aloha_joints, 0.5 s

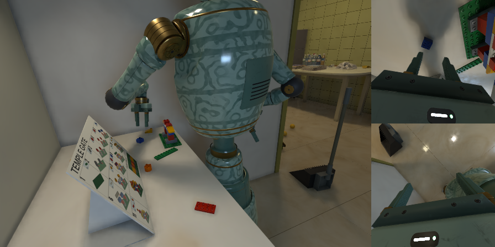R joints -44 9 0 117 134 111 113, 26 -335 732, -34 -30 -89, -62 78 -3, 110. L joints 49 26 -62 88 98 -134 37, 434 184 866, -13 20 -97, -90 -44 3, 50. Torso joints 396. Base. Camera -492 624 1240, 72 -59 -37, -66 -75 -8
[0.852, 0.447, -1.080, 1.536, 1.706, -2.338, 0.639, 0.46, -0.760, 0.151, -0.004, 2.046, 2.341, 1.930, 1.978, 1.00, 0.396, 0.000, 0.000, 0.000]

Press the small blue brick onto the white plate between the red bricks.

[0.735, 0.474, -1.019, 1.479, 1.390, -2.075, 0.172, 0.46, -0.760, 0.151, -0.004, 2.046, 2.341, 1.930, 1.979, 1.00, 0.396, 0.000, 0.000, 0.000]
